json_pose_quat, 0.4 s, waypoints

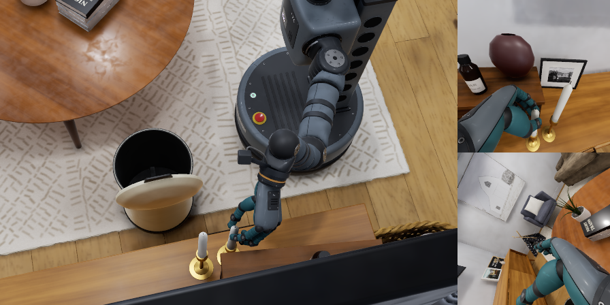R 447 -116 864, 66 75 4, 74 -63 -24, 96, tips 15 -12 123, 21 106 124, 4 106 125, -13 107 122, -28 104 102. L 417 593 890, 61 5 -79, 9 -100 0, 11, tips 15 -34 124, 21 -60 125, 4 -61 126, -12 -54 122, -27 -56 109. Camera 587 965 2254, -13 -37 -92, -97 22 5
{"right": {"position": [0.447, -0.116, 0.864], "rotation": [0.375, -0.661, -0.207, -0.617], "gripper": 0.096, "thumb": [0.015, -0.012, 0.123], "index": [0.021, 0.106, 0.124], "middle": [0.004, 0.106, 0.125], "ring": [-0.013, 0.107, 0.122], "little": [-0.028, 0.104, 0.102]}, "left": {"position": [0.417, 0.593, 0.890], "rotation": [0.014, -0.945, -0.041, -0.323], "gripper": 0.011, "thumb": [0.015, -0.034, 0.124], "index": [0.021, -0.060, 0.125], "middle": [0.004, -0.061, 0.126], "ring": [-0.012, -0.054, 0.122], "little": [-0.027, -0.056, 0.109]}}

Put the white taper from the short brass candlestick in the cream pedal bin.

{"right": {"position": [0.447, -0.117, 0.864], "rotation": [0.375, -0.660, -0.206, -0.617]}, "left": {"position": [0.417, 0.593, 0.920], "rotation": [0.013, -0.945, -0.040, -0.323], "gripper": 0.000, "thumb": [0.017, -0.048, 0.119], "index": [0.020, -0.051, 0.122], "middle": [0.004, -0.054, 0.124]}}
